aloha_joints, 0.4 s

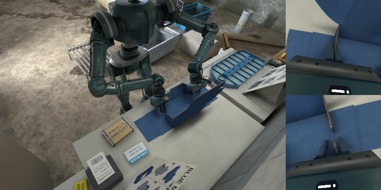R joints 58 35 -81 108 38 -83 -104, 479 -118 29, 43 -3 -90, -6 -100 1, 35. L joints 78 33 -101 98 46 -63 -105, 548 116 49, 52 -4 -85, -8 -100 -1, 2. Torso joints 446. Base. Camera 803 -549 802, -49 41 -77, 60 80 4
[1.362, 0.578, -1.761, 1.712, 0.798, -1.102, -1.838, 0.02, 1.019, 0.605, -1.417, 1.879, 0.663, -1.443, -1.810, 0.32, 0.446, 0.000, 0.000, 0.000]

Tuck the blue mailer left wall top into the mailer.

[1.356, 0.565, -1.769, 1.689, 0.816, -1.097, -1.860, 0.00, 1.025, 0.582, -1.414, 1.795, 0.674, -1.403, -1.846, 0.32, 0.445, 0.000, 0.000, 0.000]
